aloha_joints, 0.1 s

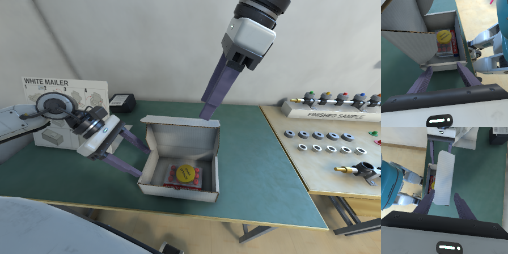R joints 123 9 -93 77 -48 83 -33, 410 82 294, -8 33 -94, 98 22 0, 63. L joints 121 101 -121 131 -68 69 -48, 321 267 85, 14 -56 -81, -96 -26 1, 80. Torso joints 286. Base. Head 20 42. Camera 148 28 462, 70 25 -67, 34 -94 0
[2.109, 1.767, -2.110, 2.278, -1.193, 1.201, -0.839, 0.62, 2.144, 0.164, -1.624, 1.339, -0.832, 1.447, -0.580, 0.50, 0.286, 0.000, 0.000, 0.000, 0.349, 0.734]

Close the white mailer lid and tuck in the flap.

[2.100, 1.767, -2.120, 2.295, -1.234, 1.181, -0.829, 0.62, 2.144, 0.144, -1.620, 1.328, -0.834, 1.440, -0.571, 0.50, 0.285, 0.000, 0.000, 0.000, 0.348, 0.734]
